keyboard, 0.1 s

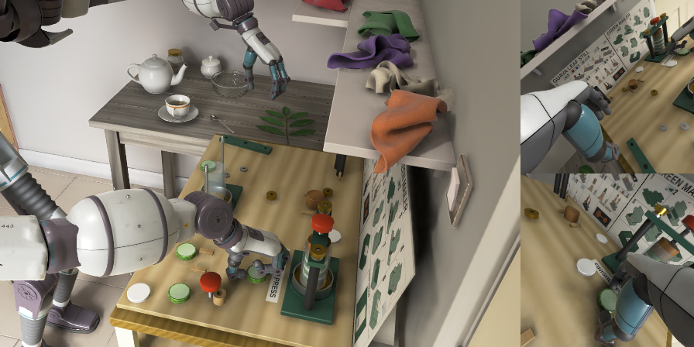R 40 825 745, 2 100 1, 98 -2 22, 31, tips 24 23 135, 24 94 137, 8 54 93. L 42 610 1279, 2 100 -1, -85 2 53, 63, tips 21 -16 153, 34 -100 155, 9 -99 155. Base. Camera 841, 3 58 81, 100 -6 0

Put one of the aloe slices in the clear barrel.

R> f2 x1
